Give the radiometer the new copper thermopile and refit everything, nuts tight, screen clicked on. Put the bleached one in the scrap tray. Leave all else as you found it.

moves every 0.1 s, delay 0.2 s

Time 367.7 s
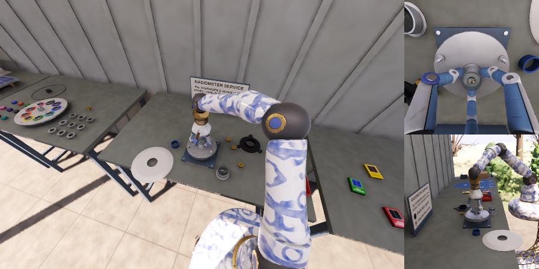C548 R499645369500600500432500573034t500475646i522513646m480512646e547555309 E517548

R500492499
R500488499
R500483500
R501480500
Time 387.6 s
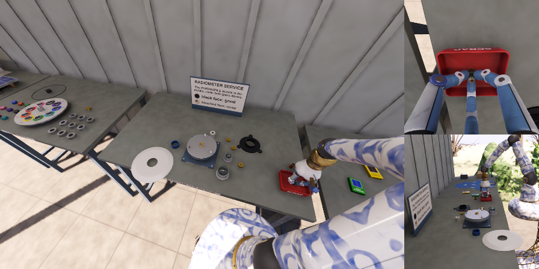C548 R609658322500600500431500573010t500486646i511506646m489506646e584542266 E517548

Rt500501500i499500500m501500500
Rt500499500i501500500m499500500
Rt500498500i501501500m499501500
Rt500498499i502501499m498501499
Rt500497500i502501500m498501500
Rt500491500i508504500m491505500
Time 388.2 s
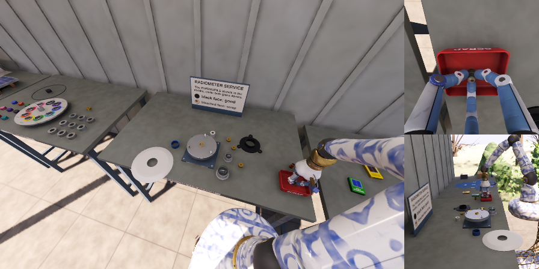C548 R609658322500600500431500573014t500484646i513507647m488507647e584541266 E517548

Ri509505500m490506500
R500500500t500493500
Ri504503500
hold
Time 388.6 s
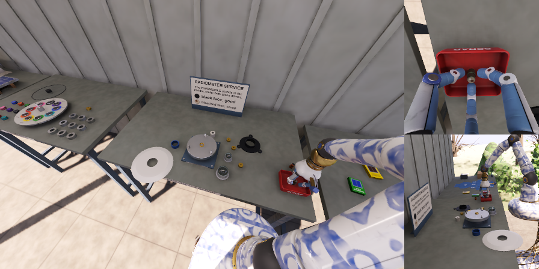C548 R609658322500600500431500573030t500476646i520511646m480511646e584542266 E517548

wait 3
R500499500
R500496500
R500493500
R500489500
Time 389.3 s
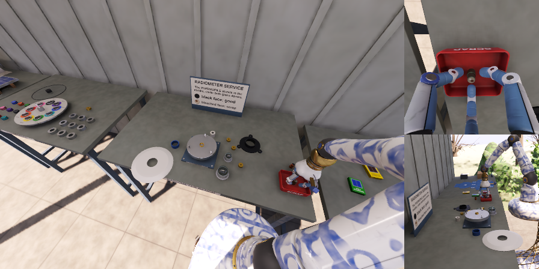C548 R609658322500600500431500573036t500474646i522513646m477513646e584541266 E517548

R502485505
R504483514
R508486525
R511491535
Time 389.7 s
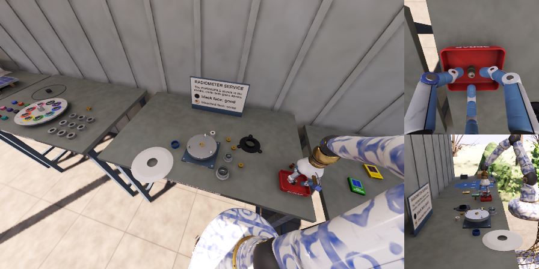C548 R609654323500600500431500573036t500474646i522513646m477513646e582540265 E517548

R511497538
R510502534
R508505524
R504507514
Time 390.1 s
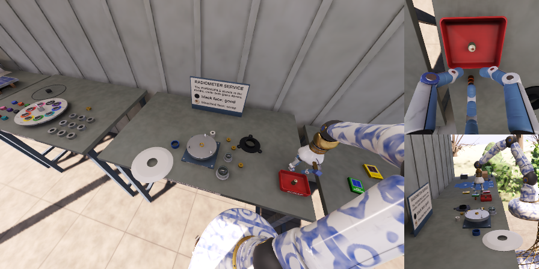C548 R613649336500600500431500573036t500474646i522513646m477513646e586545272 E517548

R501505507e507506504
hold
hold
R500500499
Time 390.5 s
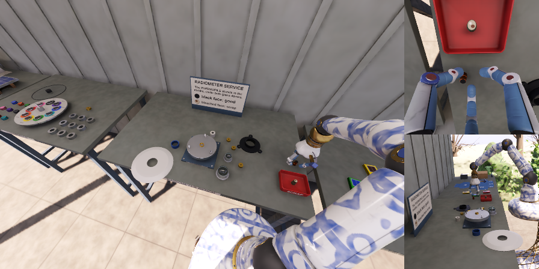C548 R615652343500600500431500573036t500474646i522513646m477513646e591549277 E517548

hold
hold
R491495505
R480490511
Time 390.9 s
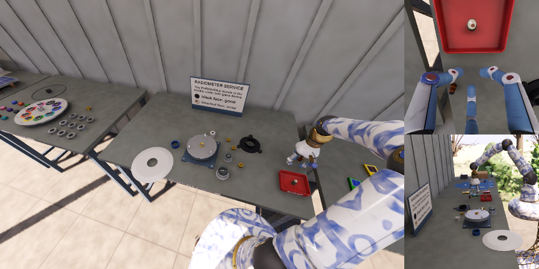C548 R615652343500600500431500573036t500474646i522513646m477513646e591549277 E517548

R471493516
R468500518
R476506514
R486508508
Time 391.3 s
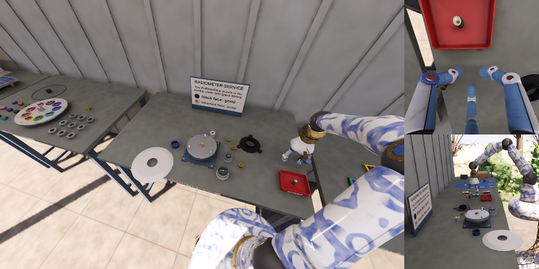C548 R610650347500600501431500573036t500474646i522513646m477513646e588548279 E517548

R494505503
hold
hold
hold
